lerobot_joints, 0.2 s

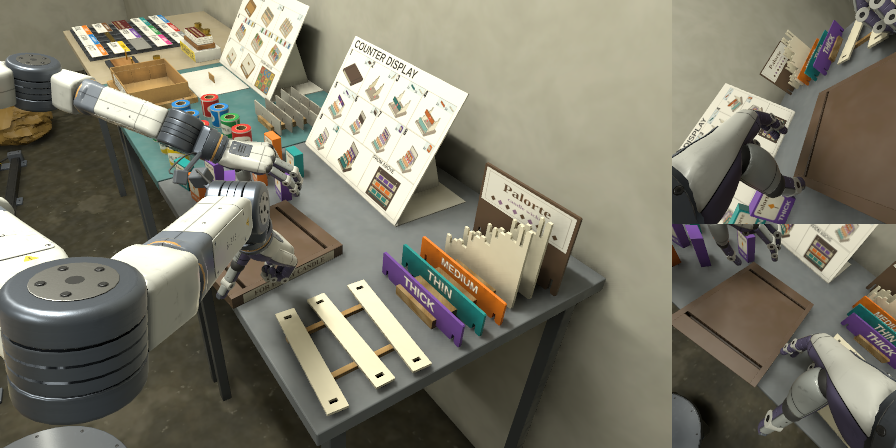R joints 44 99 -60 126 83 -48 41, 389 -373 69, -23 27 -93, 96 -7 -25, 96, tips 15 -12 123, 26 99 126, 7 106 126, -10 40 66, -21 39 60. L joints 80 1 -98 73 37 -27 35, 612 -228 71, 41 -23 -88, -34 86 -38, 69, tips 17 -8 125, 24 -92 125, 6 -92 125, -10 -40 66, -21 -39 59. Torso joints 652. Base. Camera -48 -876 664, 64 48 -59, 60 -80 0
{"right_j1.pos": 44.2, "right_j2.pos": 99.1, "right_j3.pos": -60.0, "right_j4.pos": 125.6, "right_j5.pos": 83.2, "right_j6.pos": -47.9, "right_j7.pos": 41.3, "right_grip.pos": 100, "right_thumb_x.pos": 15.1, "right_thumb_y.pos": -12.2, "right_thumb_z.pos": 123.0, "right_index_x.pos": 25.9, "right_index_y.pos": 98.6, "right_index_z.pos": 126.3, "right_middle_x.pos": 6.5, "right_middle_y.pos": 105.7, "right_middle_z.pos": 125.7, "right_ring_x.pos": -9.9, "right_ring_y.pos": 40.1, "right_ring_z.pos": 66.1, "right_little_x.pos": -21.5, "right_little_y.pos": 39.2, "right_little_z.pos": 59.6, "left_j1.pos": 79.7, "left_j2.pos": 0.8, "left_j3.pos": -98.0, "left_j4.pos": 73.5, "left_j5.pos": 36.9, "left_j6.pos": -26.7, "left_j7.pos": 34.6, "left_grip.pos": 72, "left_thumb_x.pos": 17.3, "left_thumb_y.pos": -8.2, "left_thumb_z.pos": 125.2, "left_index_x.pos": 23.8, "left_index_y.pos": -92.4, "left_index_z.pos": 125.3, "left_middle_x.pos": 6.0, "left_middle_y.pos": -92.5, "left_middle_z.pos": 124.9, "left_ring_x.pos": -10.1, "left_ring_y.pos": -40.3, "left_ring_z.pos": 65.9, "left_little_x.pos": -21.4, "left_little_y.pos": -39.3, "left_little_z.pos": 59.2, "t1.pos": 651.9, "forward.pos": 0.0, "left.pos": 0.0, "turn_left.pos": 0.0}

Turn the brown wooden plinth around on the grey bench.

{"right_j1.pos": 46.7, "right_j2.pos": 88.8, "right_j3.pos": -54.2, "right_j4.pos": 120.9, "right_j5.pos": 77.9, "right_j6.pos": -61.7, "right_j7.pos": 49.3, "right_grip.pos": 100, "right_thumb_x.pos": 14.9, "right_thumb_y.pos": -12.0, "right_thumb_z.pos": 123.1, "right_index_x.pos": 24.0, "right_index_y.pos": 105.3, "right_index_z.pos": 124.4, "right_middle_x.pos": 6.6, "right_middle_y.pos": 105.4, "right_middle_z.pos": 125.7, "right_ring_x.pos": -9.9, "right_ring_y.pos": 40.2, "right_ring_z.pos": 66.5, "right_little_x.pos": -21.0, "right_little_y.pos": 39.4, "right_little_z.pos": 59.9, "left_j1.pos": 76.1, "left_j2.pos": 2.4, "left_j3.pos": -93.6, "left_j4.pos": 85.1, "left_j5.pos": 26.1, "left_j6.pos": -41.0, "left_j7.pos": 43.7, "left_grip.pos": 78, "left_thumb_x.pos": 15.3, "left_thumb_y.pos": -2.2, "left_thumb_z.pos": 124.2, "left_index_x.pos": 23.8, "left_index_y.pos": -92.6, "left_index_z.pos": 125.3, "left_middle_x.pos": 6.0, "left_middle_y.pos": -92.6, "left_middle_z.pos": 124.9, "left_ring_x.pos": -10.1, "left_ring_y.pos": -40.2, "left_ring_z.pos": 65.7, "left_little_x.pos": -21.2, "left_little_y.pos": -39.1, "left_little_z.pos": 58.9, "t1.pos": 650.9, "forward.pos": 0.0, "left.pos": 0.0, "turn_left.pos": 0.0}
